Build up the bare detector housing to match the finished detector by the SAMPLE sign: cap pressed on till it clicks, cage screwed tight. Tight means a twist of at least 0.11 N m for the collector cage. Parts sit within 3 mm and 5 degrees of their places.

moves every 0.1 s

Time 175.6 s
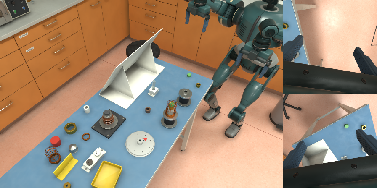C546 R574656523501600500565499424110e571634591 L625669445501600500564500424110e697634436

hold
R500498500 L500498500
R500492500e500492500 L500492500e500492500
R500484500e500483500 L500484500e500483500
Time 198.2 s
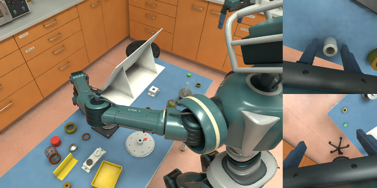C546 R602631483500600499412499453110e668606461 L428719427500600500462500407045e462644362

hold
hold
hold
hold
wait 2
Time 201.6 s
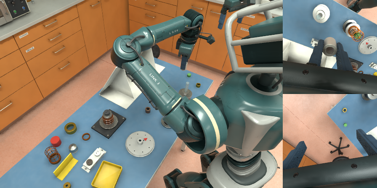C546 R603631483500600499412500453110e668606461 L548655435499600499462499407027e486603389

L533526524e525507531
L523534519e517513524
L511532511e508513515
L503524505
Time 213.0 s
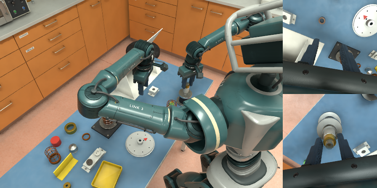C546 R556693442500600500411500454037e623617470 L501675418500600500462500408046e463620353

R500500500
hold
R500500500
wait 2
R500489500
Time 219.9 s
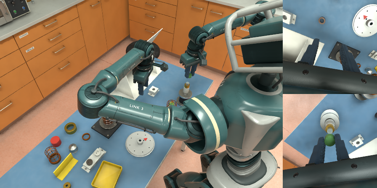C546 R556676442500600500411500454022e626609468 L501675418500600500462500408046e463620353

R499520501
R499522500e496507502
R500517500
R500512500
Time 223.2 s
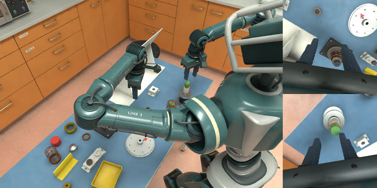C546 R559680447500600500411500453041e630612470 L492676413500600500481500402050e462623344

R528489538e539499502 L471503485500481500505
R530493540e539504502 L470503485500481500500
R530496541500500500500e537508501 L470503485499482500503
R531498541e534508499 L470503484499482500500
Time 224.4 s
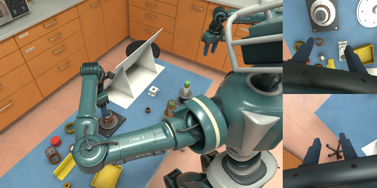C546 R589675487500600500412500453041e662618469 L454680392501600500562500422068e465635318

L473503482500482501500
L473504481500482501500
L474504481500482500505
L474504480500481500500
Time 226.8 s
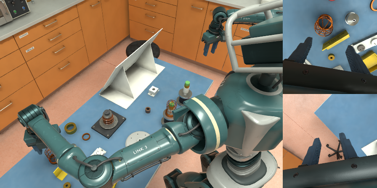C546 R589675487500600500411500453041e662618469 L410694356500600501598499522074e469641309

L483518512
L489524508
L495528504
L499528501
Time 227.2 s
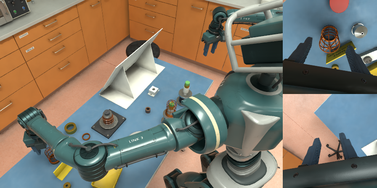C546 R589675487500600500412500453041e662618469 L405705359501600500598499522074e465639316

L500526500
L500521500
L500514500
L500507500
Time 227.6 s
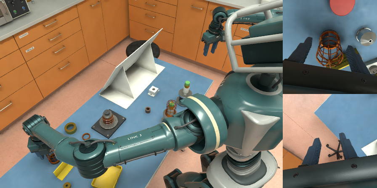C546 R589675487500600500412500453041e662618469 L405714359501600500598500522074e464639318

hold
hold
L500500500500500501460
L500500499500500501460
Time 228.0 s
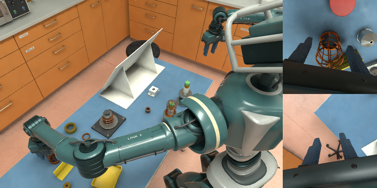C546 R589675487500600500411500453041e662618469 L405715359500600500598500522070e464639318

L500500500500500500460
L500500500500500499460
L500500500500500500460
L500500500500500500490
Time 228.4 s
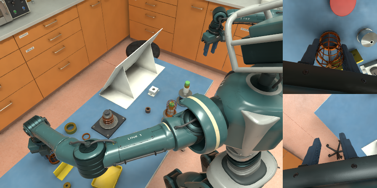C546 R589675487500600500411500453041e662618469 L405715359500600500598500522045e464639318

L500500500500500500490
L500500500500500500490
hold
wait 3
R503500508 L502488502500498500500
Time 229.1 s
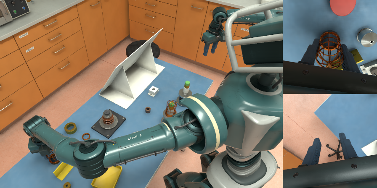C546 R589675487500600500411500453041e662618469 L405715359500600500598500522045e464639318

R505500517 L505475506500495500500
R508500523 L513468516500492500500
R508500526 L522467526500489500500
R507500522 L528469531500488500500
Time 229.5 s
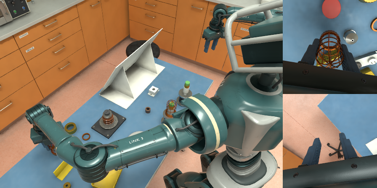C546 R591675495500600500411500453041e662619469 L409704364500600500595500531045e466639315

R505500516 L531473533500488499500
R502500508500500500500 L533476534500487499500
R500500502 L535477534500487500500
L536479533500488500500
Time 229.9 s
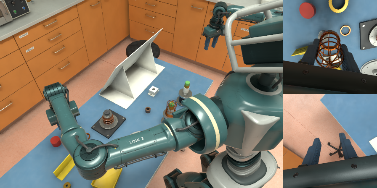C546 R593675501500600500412500453041e662619469 L425691381499600500586501551045e465637317

Re500501500 L537480532501488499500e496491511
L538481531501487499500e497489511
L540481531500487500500
L540483530500488499500
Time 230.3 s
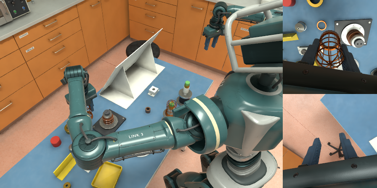C546 R593675501500600500412500453041e662620469 L440683393499600500577500564045e463633322

L541483530500487499500
L542483529500487499500
L543484528500488500500
L543484527501488500500e499482525
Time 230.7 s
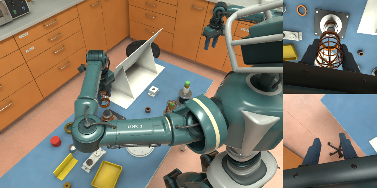C546 R593675501500600500411500453041e662620469 L461675407499600500562501579045e462628332

L544485526501487499500
L544485526500487499500
L544486525500487499500
L545486524500487500500
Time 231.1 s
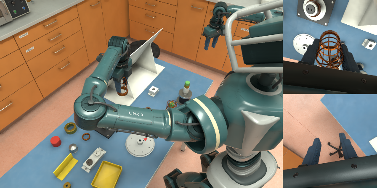C546 R593675501500600500411500453041e662620469 L480669418500600500545500589045e462620345

L547486523501488500500e508480533
L547487521501488500500e511478533
L548488521500487499500e514479534
L548489520500487499500e516481535
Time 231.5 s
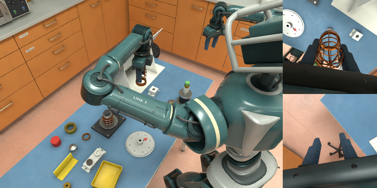C546 R593675501500600500411500453041e662620469 L501663428499600500527500596045e467610361

L548489519500488499500e519482535
L549490518500488499500e522482535
L550491517501487500500e524483533
L550493516501487500500e527483531
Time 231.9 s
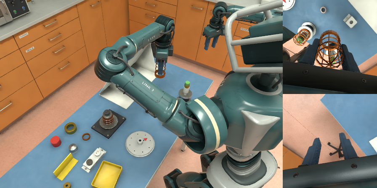C546 R593675501500600500411500453041e662620469 L523659435499600500508500600045e477602376

L551495514500488499500
L551498513500488499500
L550502511501488500500
L545509508501489500500
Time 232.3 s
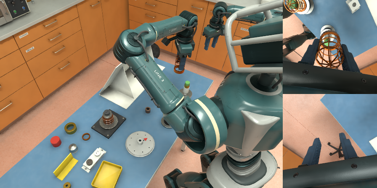C546 R593675501500600500411500453041e662620469 L545658441499600500489500599045e491597389

L537516506500490499500
L521521503500493499500
L506520501500497499500
L500512500
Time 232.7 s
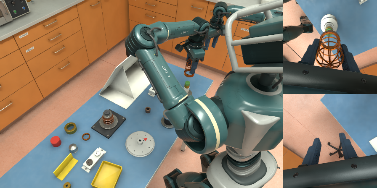C546 R593675501500600500411500453041e662620469 L556666443500600500478500598045e498598396

L499503500500500500500
hold
hold
L501510499
L501521498
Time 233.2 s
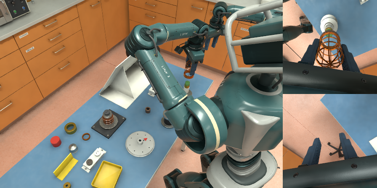C546 R593675501500600500412500453041e662620469 L556669442500600500478500598045e498599397

L501528499
L501531499
L501534500
L500535500
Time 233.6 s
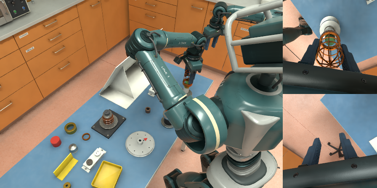C546 R593675501500600500411500453041e662620469 L556683442500600500478500598045e498604401

L499529500
L500520500
L500510500
hold
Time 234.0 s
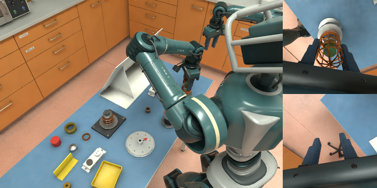C546 R593675501500600500411500453041e662620469 L556692442500600500478500598045e498608403

hold
hold
L501502500
L501506500
L500507500
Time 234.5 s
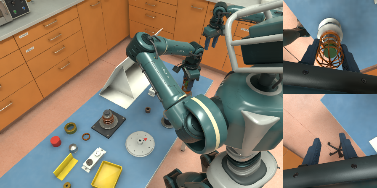C546 R593675501500600500411500453041e662620469 L556694442500600500478500598045e498609404

L500506500
L500506500
L500506500
L500504500
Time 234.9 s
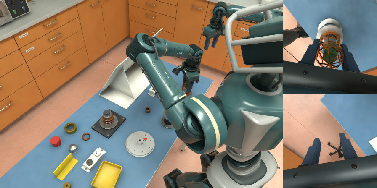C546 R593675501500600500411500453041e662620469 L556696442500600500479500598045e499610405

hold
hold
L500502499501522501500
L500502499501545501500
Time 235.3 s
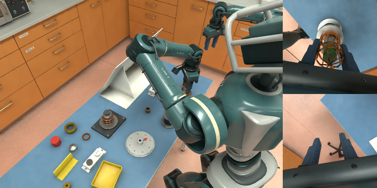C546 R593675501500600500411500453041e662620469 L556696442500600500483501599044e498611405

L500502499500554501500
L500502499500555501500
L500502499501555501500e497507501
L500502499501555501500
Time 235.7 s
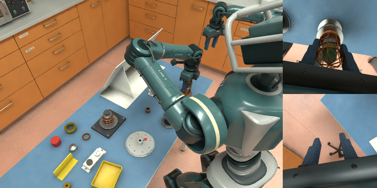C546 R593675501500600500411500453041e662620469 L556696442500600499567500574044e496615405

L500502499501555501500
L500502499501554501500
L500502499501555501500
L500502499501556501500
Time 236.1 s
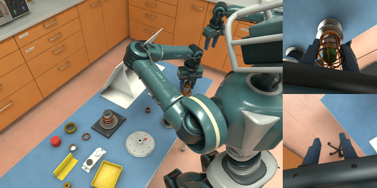C546 R593675501500600500411500453041e662620469 L556696442500600499600500501044e494619406

L500502499501555501500
L500502499500555500500e498505500
L499502499500555500500
L500502499501555501500
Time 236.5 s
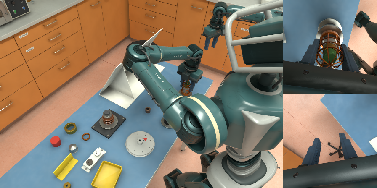C546 R593675501500600500411500453041e662620469 L556696442500600499568499427044e493622406

L500502499501555500500
L499502499501555500500
L500502499501555501500
L500502499500555501500
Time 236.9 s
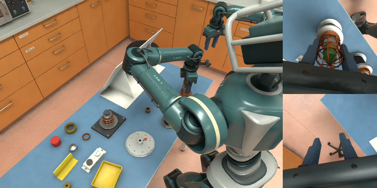C546 R593675501500600500411500453041e662620469 L556696442500600500492500400044e492625406

L499502500500554500500e499503500
L499502499501555500500
L499502499501555500500
L500502499500555500500
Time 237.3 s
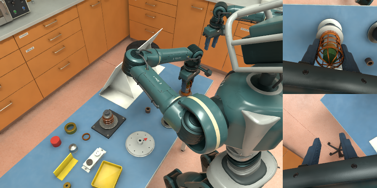C546 R593675501500600500411500453041e662620469 L556697442500600500421500438044e492627406

L500502499500555501500
L500502499501555500500
L499502499500554500500
L500502499500555501500e501502501
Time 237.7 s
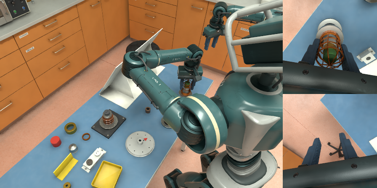C546 R593675501500600500411500453041e662620469 L556697442500600500401500515044e491629406

L500502499501556500500
L500502499501551500500
L500502499500531501500
L500502499500512500500
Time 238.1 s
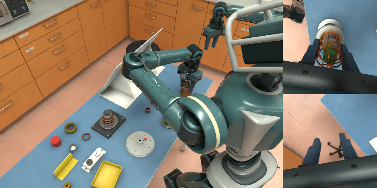C546 R593675501500600500411500453041e662620469 L556697442500600500431500573044e491630406

hold
hold
L500503499501500500514
hold
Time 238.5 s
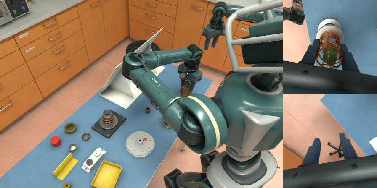C546 R593675501500600500411500453041e662620469 L556697442500600500435500576045e491630406

hold
hold
L500499500500496500500
L500499500500478500500
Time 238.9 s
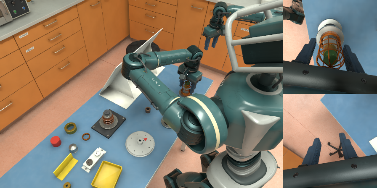C546 R593675501500600500411500453041e662620469 L556697442500600500434500575058e491631406

L500499500500459500500e501495500
L500500500500451500500
L500500500500449500500
L500500500500449499500
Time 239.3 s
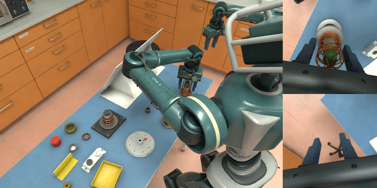C546 R593675501500600500411500453041e662620469 L556697442500600500401500514058e491629406

L500500500500449499500e500494499
L500499500500449500500
L500499500500449500500
L500500500500448499500
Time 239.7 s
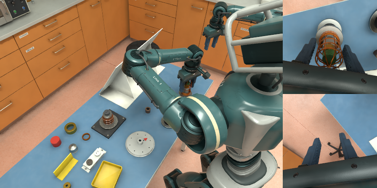C546 R593675501500600500411500453041e662620469 L556697442500600500419500441058e492627406

L500500501501448499500
L500500501501449500500
L500499500500449500500e502493500
L500499500500449500500
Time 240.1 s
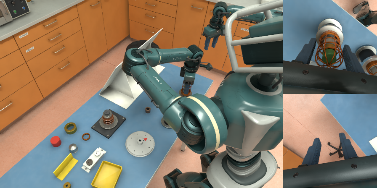C546 R593675501500600500411500453041e662620469 L556697442500600500486500401058e492625406

L500500500500449499500
L500500500500449499500e501493499
L500500500500449500500
L500500500500448500500
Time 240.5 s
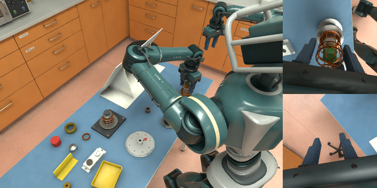C546 R593675501500600500412500453041e662620469 L556697442500600500559500420058e493622406

L500499500500448499500
L500499500500449499500
L500500500500449500500
L500500500500449500500e504491500
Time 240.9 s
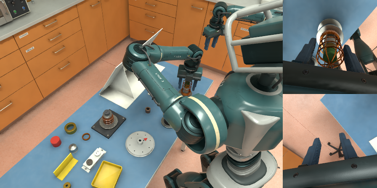C546 R593675501500600500411500453041e662620469 L556697442500600500597500476058e494620406

L500500500500449500500
L500499500500449500500
L500500500500452500500
L500500500500470500500
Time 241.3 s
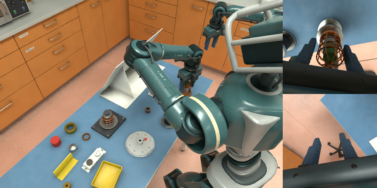C546 R593675501500600500411500453041e662620469 L556696442500600500581500558058e495617405

L500500500500490500500
hold
hold
L500500500500501500495
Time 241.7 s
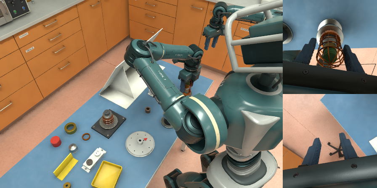C546 R593675501500600500411500453041e662620469 L556696442500600500576500565058e496616405

hold
hold
L500500499500500500460
L500500499500500500460
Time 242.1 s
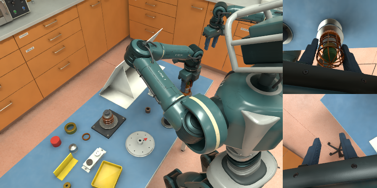C546 R593675501500600500411500453041e662620469 L556696442500600500576500565045e495616405

L500500500500500500460
L500500500500500500490
L500500500500503500490
L500500500500522500490
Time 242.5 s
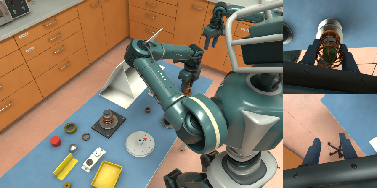C546 R593675501500600500411500453041e662620469 L556696442500600500577500564044e496616405

L499500500500542500500e497503499
L500500500500550500500
L500500500500552500500
L500500500500552501500
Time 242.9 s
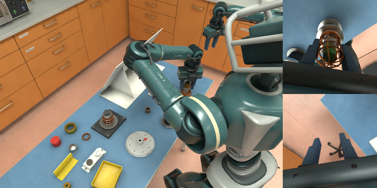C546 R593675501500600500411500453041e662620469 L556696442500600500600500508044e494619405

L500500500500551501500
L500500500500552501500
L500500500500552501500
L500500500500552501500
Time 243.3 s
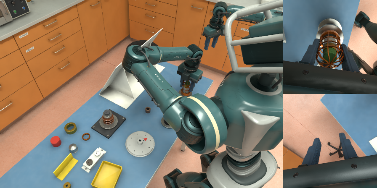C546 R593675501500600500411500453041e662620469 L556696442500600500569500427044e493623406

L500500499500551501500e499502500
L500500499501552501500
L500500499501552501500
L500501500500552501500
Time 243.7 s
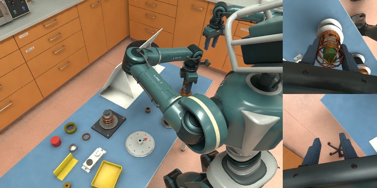C546 R593675501500600500411500453041e662620469 L556696442500600500497500400044e492625406

L500501500500551501500
L500501499500552501500
L500500499501552501500e500501500
L500501499501552501500
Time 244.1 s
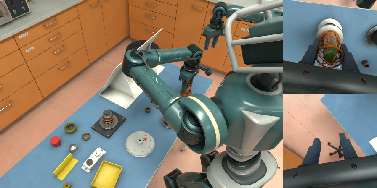C546 R593675501500600500411500453041e662620469 L556696442500600500427500432044e492627406

L500501499500552501500
L500501499500552501500
L500501499500553501500
L500501499500552500500
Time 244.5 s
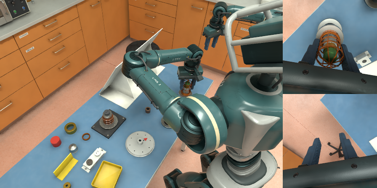C546 R593675501500600500411500453041e662620469 L556697442500600500400500505044e491629406

L500501499500551500500e500500500
L500501499500552501500
L500501499501549500500
R500500500 L499500499501530500500
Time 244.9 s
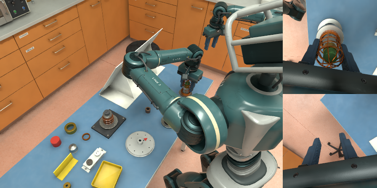C546 R593675501500600500411500453041e662620469 L556697442500600500432500573044e491630406

L499500499500510500500
hold
hold
L500500499501499500515
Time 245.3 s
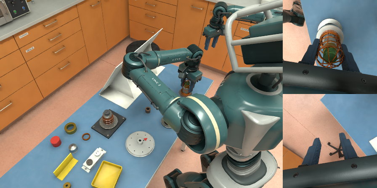C546 R593675501500600500411500453041e662620469 L556697442500600500439500579044e491630406

L499500499501499500514
L499501499500500500500
hold
hold
